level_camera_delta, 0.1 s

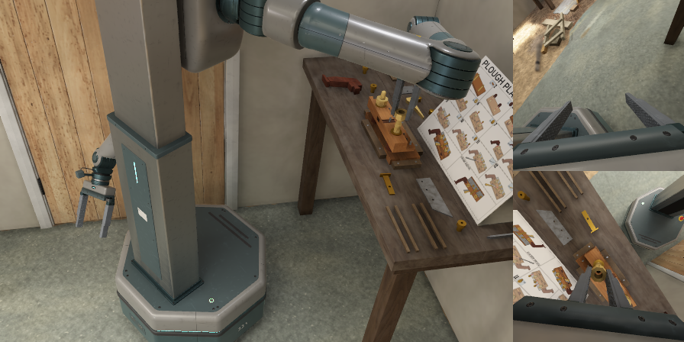R 450 891 1241, 0 100 0, -82 0 57, 33. L -543 1454 1263, -18 77 -61, -79 26 56, 128. Base. Camera 1845, 2 67 74, 100 -3 0

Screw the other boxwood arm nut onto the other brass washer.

R500513500500500500490 L500500500 B500500500
